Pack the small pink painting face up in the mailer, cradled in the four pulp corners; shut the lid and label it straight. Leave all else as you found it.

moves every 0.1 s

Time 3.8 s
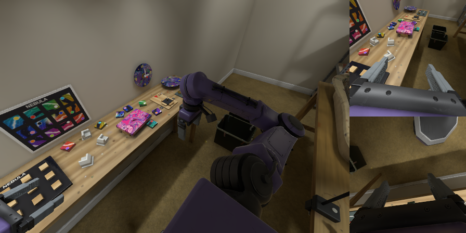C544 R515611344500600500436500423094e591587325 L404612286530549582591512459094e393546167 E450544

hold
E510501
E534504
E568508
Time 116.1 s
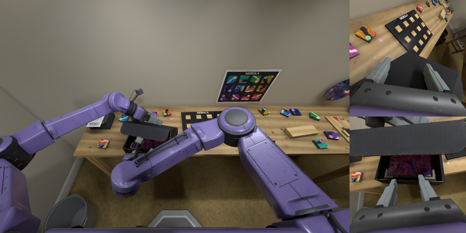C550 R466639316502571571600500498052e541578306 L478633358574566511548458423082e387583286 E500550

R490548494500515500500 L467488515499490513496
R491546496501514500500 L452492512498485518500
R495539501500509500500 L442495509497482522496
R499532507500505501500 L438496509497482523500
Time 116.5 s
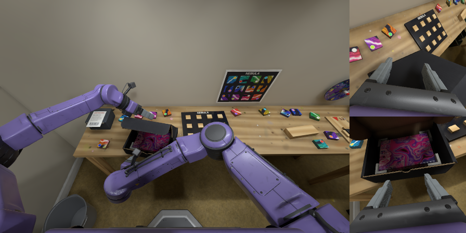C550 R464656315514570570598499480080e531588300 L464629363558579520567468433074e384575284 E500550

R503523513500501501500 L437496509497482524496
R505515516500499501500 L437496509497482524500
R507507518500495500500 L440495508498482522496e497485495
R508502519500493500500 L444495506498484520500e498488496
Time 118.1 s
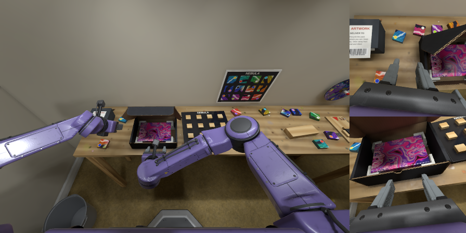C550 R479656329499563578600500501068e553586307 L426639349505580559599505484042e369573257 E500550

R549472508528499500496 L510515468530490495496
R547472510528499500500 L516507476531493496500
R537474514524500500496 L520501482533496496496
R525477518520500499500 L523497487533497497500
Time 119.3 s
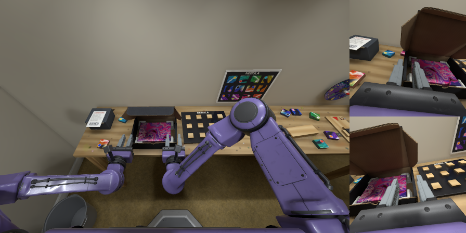C550 R498641339498519598600499502044e552569308 L443641338501520598600501499026e373587265 E500550

R500500500500500500496
hold
R500500500500500500496 L500500500
hold
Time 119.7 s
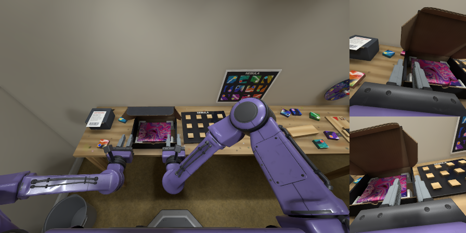C550 R498641339498520598600499502036e552569308 L443641338501520598600501499026e373587265 E500550

R500500500500500500496
hold
R501500500500500500496
R502497502499497498500 L498497502499502502500
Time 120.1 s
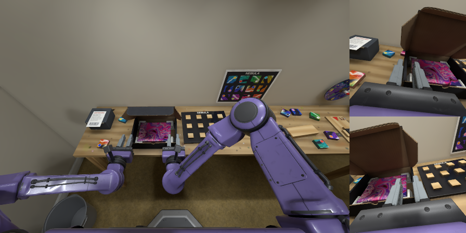C550 R498641339498520598600499502028e552569308 L443641338501520598600501499026e373587265 E500550

R505492505498493496500 L496492505498506504500
R510484511496487492500 L492484510496513508500
R515478515494481489500 L489478514494519512500
R519472518493475486500 L486472517493524515500
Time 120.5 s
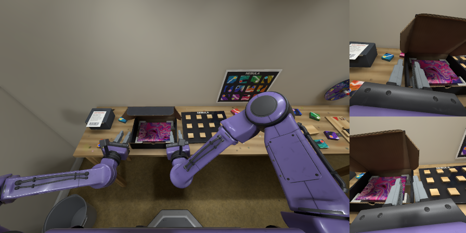C550 R501637342487525596598491516028e565564308 L440637341512525596599509486026e369581256 E500550

R521469519493472484497 L485470517492527516500
R519471516495474486500 L486471515494526514500
R515477513496479489500 L489475511496522510500
R510482510497482492500 L492481509498518508500
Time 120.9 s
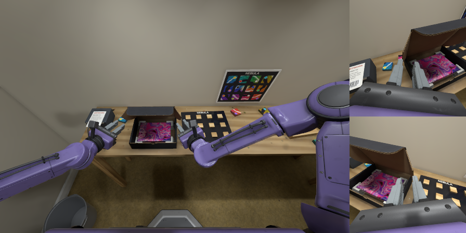C550 R508627348464535586586477545025e590551299 L435627347534536587587524456026e366577240 E500550

R508486509498485493500 L493485508498514506500
R507488507499488495500 L494488507498511505500
R506492504499492496500 L497490504499508503500
R504495502
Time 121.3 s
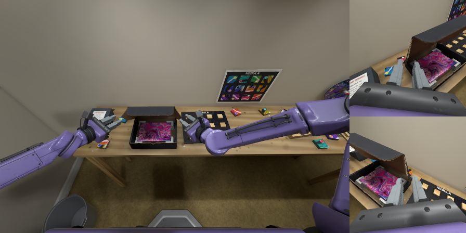C550 R511622351454540579576472559025e599546292 L433622349544541580577528443026e366575238 E500550

L500498500
hold
hold
L500500500
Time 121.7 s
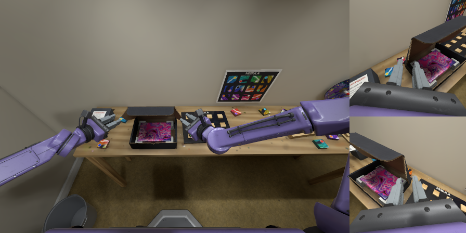C550 R511622351453540578575472560025e599545292 L433622349545541579576529442026e366575237 E500550

hold
hold
R497503504500501501500 L503503504
R493505508500503501500 L506505509500499499500
R489509514500504502500 L510508516500498499500
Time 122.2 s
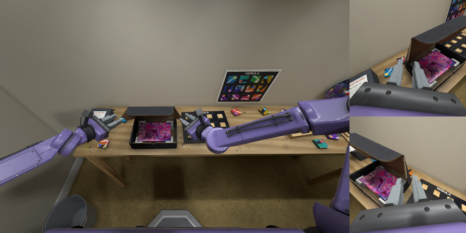C550 R510622352454540579576472559025e598546293 L434622351545541580577528442026e366575240 E500550

R486510518 L512510520500498499500
R487511521500502501500 L513511522
R488510520 L512510521500499499500
R492508516 L509508516
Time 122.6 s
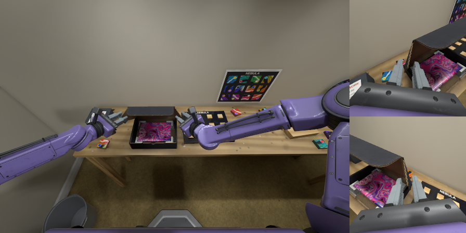C550 R506626359456539580578473556025e592550298 L438626358544540580578528444026e367577250 E500550

R494505511 L506506511
R497502506
R498501502500500500496 L501501502500500500496
hold
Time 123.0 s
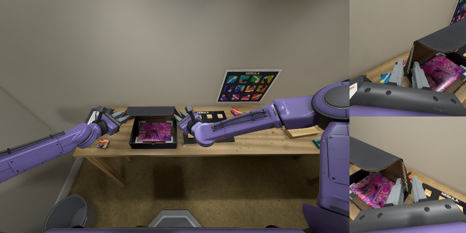C550 R504628362456539580578473556022e590551299 L440628361544540581578527444022e368577254 E500550

R500500499500500500496 L501499500500500500496
hold
R501500500500500500496 L500500500500500500496
L500500500
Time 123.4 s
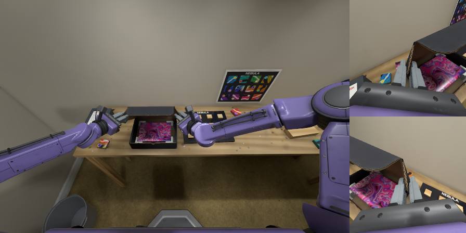C550 R504628362456539580578473556014e590552300 L440628361544540581578527444014e368577254 E500550

R500500500500500500497 L500500500500500500496
hold
R500500499500500500497 L500500499500500500497
hold
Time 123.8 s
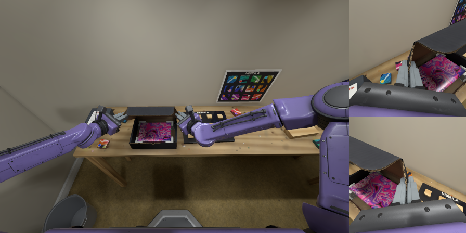C550 R504628362456539581578473556007e590552300 L440628361544540581578527444007e368577254 E500550

R500500500500500500497
hold
hold
Re510512499 L500500500500500500497
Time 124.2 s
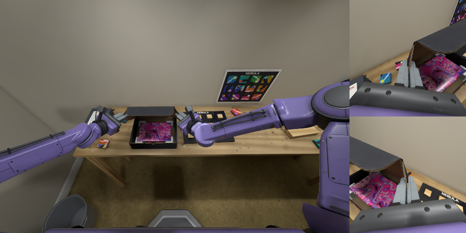C550 R504628362456539580578473556006e590552300 L440628361544540581578527444007e368577254 E500550

Re522526497
Re529539495
Re526542494
Re525542492
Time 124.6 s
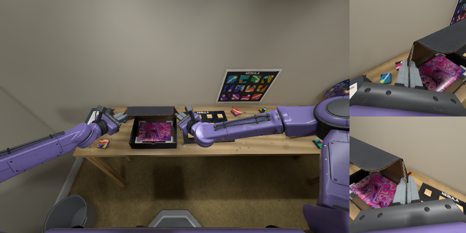C550 R504628362456540580578473556006e597562298 L440627361544540580578527444006e368577254 E500550

R500499500e521542492
Re518544489
Re515543488
Re512542487
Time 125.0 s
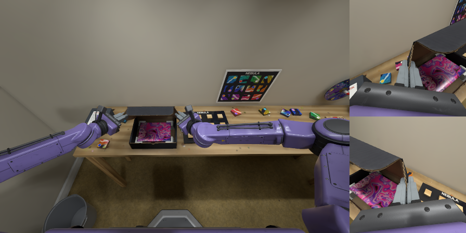C550 R504628362456540580578473556006e604578295 L440628361544540580578527444006e368577254 E500550

Re509541486
Re506540486
Re503540485
R500499501498502501500e499530490 L501498502498497499500
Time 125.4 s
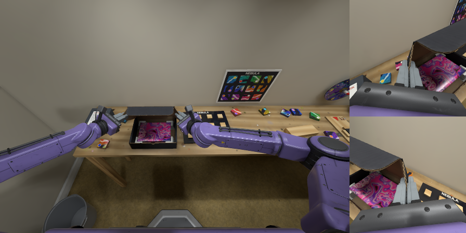C550 R504628362456540580578473556006e606592290 L440628361544540580578527444006e368577254 E500550

R499496505494507503500e493515500 L502496505494491496500
R497494508490513506500e485499512 L503494508490485494500
R495493509487518507500e479495518 L504493509488481493500
R494493509487520507500 L505493510487479493500
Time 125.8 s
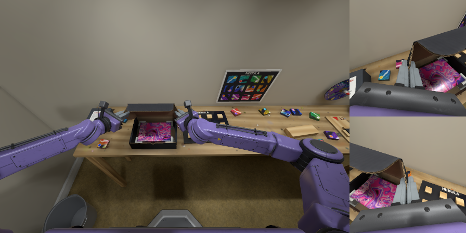C550 R503626364462545581585481550006e602595292 L440626363536545582586519452006e369576258 E500550

R494494509487521506500 L506494509488479493500e509500524
R494494508490522506500 L506494508490479494500e511501526
R493495506492522505500 L506496506492478495500e512501527
R493497503496521505500 L506497504495478495500e513502526
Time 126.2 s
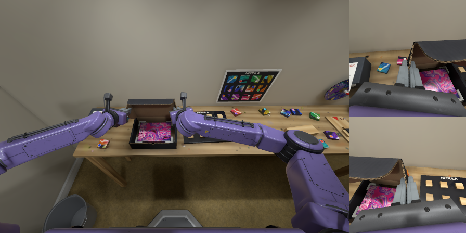C550 R501624367482556581597495524006e592593299 L442624366516555582597505477006e373576266 E500550

R494498500499520504500 L506498501499479496500e513503524
R495500497502519504500 L506500498503482496500
R495502493506516504500 L505502494507484497500
R496505490511512503500 L504505490510488497500
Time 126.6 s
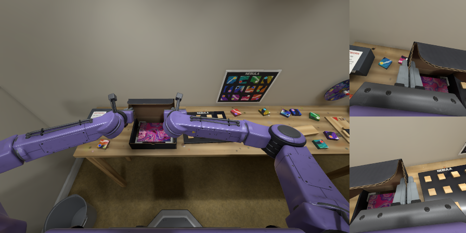C550 R500625366499555584600500501006e582593303 L444625366499554584600500501006e376578273 E500550

R497507487514507502500 L503507487514493498500
R499509484517504501500 L502510485517497499500
R499512482520501500500 L501513483520499500500
R499515481522500500500 L501515482521500501500
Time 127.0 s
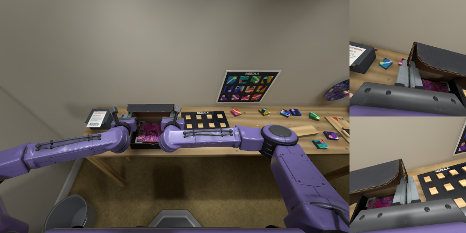C550 R499628362504537593600503494006e579594303 L444628361494537593600497508006e377583273 E500550

R499517482523499500500 L501517482522500501500
R499518483522500500500 L502518484522500500500
R500519485521501501500e484517498 L502519485521500499500
R499519487520501502500 L502518487520499499500
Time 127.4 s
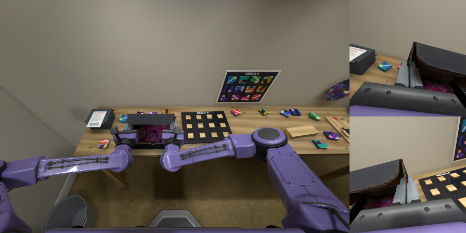C550 R499633356504514599600504495006e575598303 L445633356493514599600496508006e378590273 E500550

R499518489518501502500e483522495 L502518489518499499500
R499516491517501502500e484523492 L502516491517499499500
R499515492515501501500 L502515493515499499500
R499514494513500500500 L501513494512500500500
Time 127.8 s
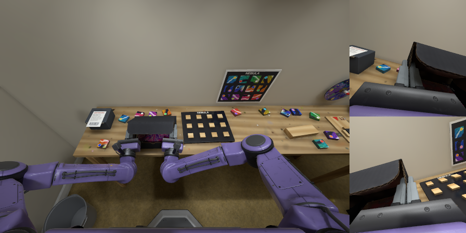C550 R499639352506489599599509495006e569605301 L445639351491489599599492508006e383599276 E500550

R500511495510499499500 L501511496510501501500
R500508497506499498500 L500508497507501502500
R500505498503499498500
hold
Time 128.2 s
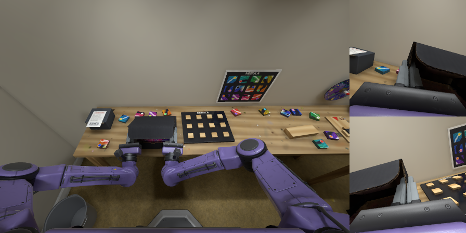C550 R499642351505479598600508496006e567608299 L445642350492479597599492506006e386603276 E500550

L501501500
hold
hold
L501500500499500501518
hold
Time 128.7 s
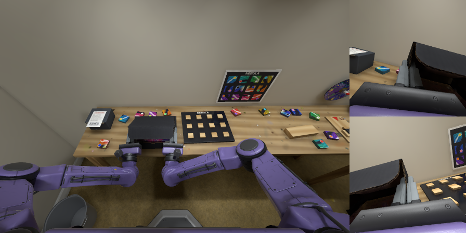C550 R499642351505479598600507497006e567609299 L445642350492479597600492506018e386603277 E500550

hold
L499500500500500500500
L499500499499500500500
L500501494494501500500
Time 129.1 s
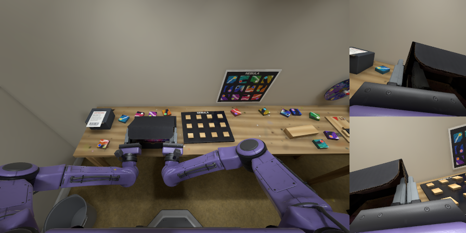C550 R499642351505479598600507497006e567608299 L445642350492480598600493506024e386602276 E500550

R500500500 L501503487487501500500
L501504478479501500500
L501505472473500500500
L500505469469500501500
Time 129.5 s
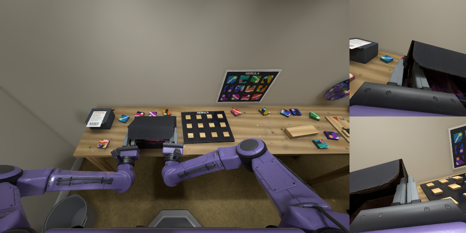C550 R499642351505479598600507497006e567608299 L445644342493506600600495507024e380597273 E500550

L499505471469501501500
L493504482471503501500
L485502495474504502500
L474500509473505503500
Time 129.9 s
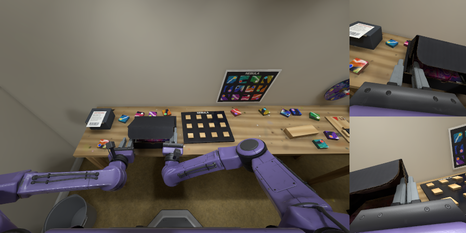C550 R499642351505479598600507497006e567608299 L442645336496540591600500505024e373588265 E500550

L466499518471507504500
L466495525469509504500
L471491529469511504500
L479485534468513504500
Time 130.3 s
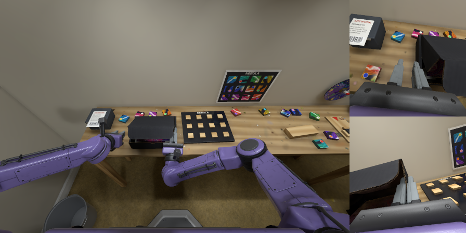C550 R499642351505479598600507497006e567608300 L431643346501570571600506493024e369578256 E500550

L489479542467516504500e512485534
L501473548468519504500
L513474548471520501500
L523480543477520497500
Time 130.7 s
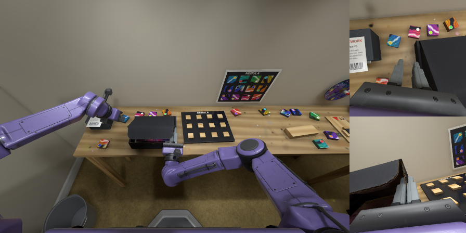C550 R499642350505479598600507497006e567608299 L431634362510592539595502469024e375572271 E500550

L538492535487519489500
L551504528495517481500
L561514523501516475500
L565518521503515472500
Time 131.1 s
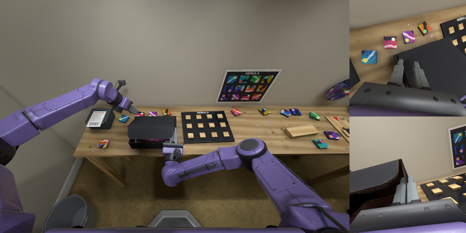C550 R499642350505479598600507497006e567608299 L449635373538588527584479450024e385573285 E500550

L566519520504515471500
L562518518504513473540
L552517513504510478540
L540516507503507484540
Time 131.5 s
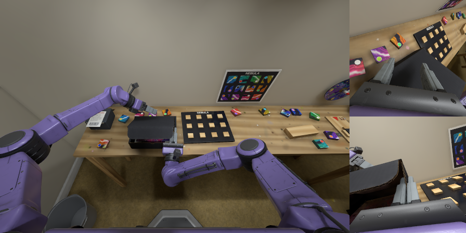C550 R499642350505479598600507497006e567608299 L470641379567571522565458437069e395585293 E500550

L528516500502504491526
L520516496501502495500
L514515494
L510511495
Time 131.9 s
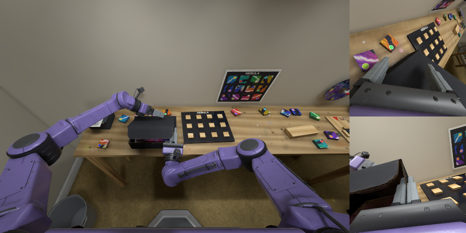C550 R499642350505479598600507497006e567608300 L478646378572566521560455434090e399591294 E500550

L506507497
hold
hold
hold
R500500500500500500518
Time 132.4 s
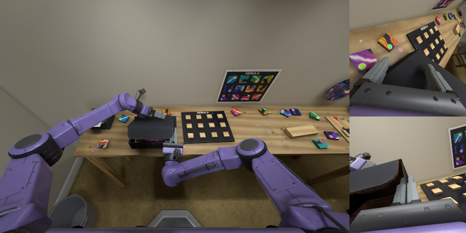C550 R499642350505479598600507497006e567608299 L479647377572566521561455434090e399592294 E500550

hold
hold
R500500500
R500500498498500500500
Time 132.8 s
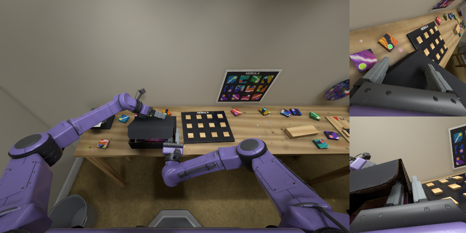C550 R499642350505479598600507497024e567608299 L479647377572566521561455434090e400592294 E500550

R499502492492500500500
R499503483484500500500
R498504473476500500500
R497505465470500499500
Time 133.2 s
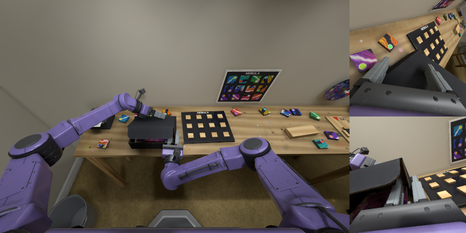C550 R498643345505496600600506496024e570607300 L479647377572566521561455435090e400592294 E500550

R496505460467499499500
R492505458466498498476 L500501499
R481501456468495498500e500502499 L500504500
R469494458470491497500 L500507501
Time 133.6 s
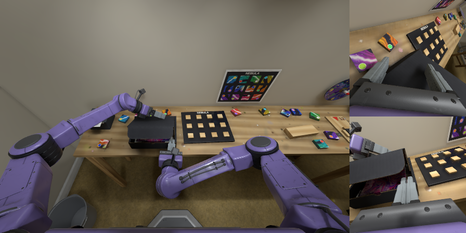C550 R495645331502535594600502496000e573606300 L479647377572566521561455435090e399592294 E500550

R458484467473487497500 L500508500
R456475480475484496500 L500507500500501501500
R461473495479485497500
R471476506483487498500
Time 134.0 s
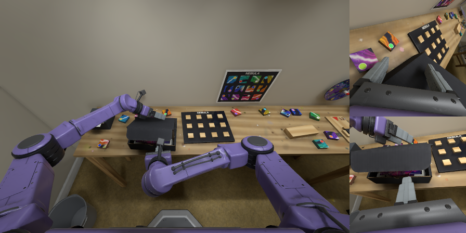C550 R481638322490563577599499513000e568606301 L479649378572566520560455434090e401593295 E500550

R482485513489491499500
R490493513494495500500
R495498509
hold
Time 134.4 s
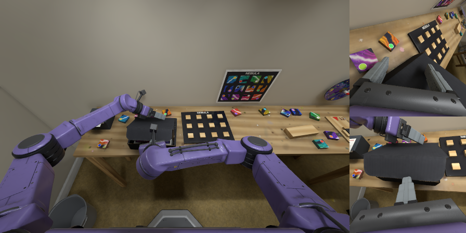C550 R476634326485571569598500521000e566606301 L479649378572567520560455434090e400593294 E500550

hold
R501500500500500500500
hold
hold
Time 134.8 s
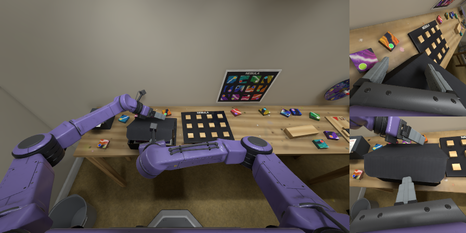C550 R476634326485571569598500521000e566606301 L479649378572567520560455434090e400593295 E500550

R493500502500503500500
R488500505500506500500 L500500499
R487504508 L500496495500502500500
R493508510e492507497 L500493490500503500500
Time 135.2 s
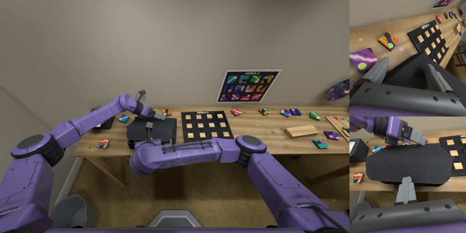C550 R472634328488571570599500516000e562605301 L479649377572566520560455434090e400593294 E500550

R500511511e501510495 L502490487500504500500
R504510511e504510495 L504491487500504500500
R504509511 L502494491
R503510510 L501498496500502500500
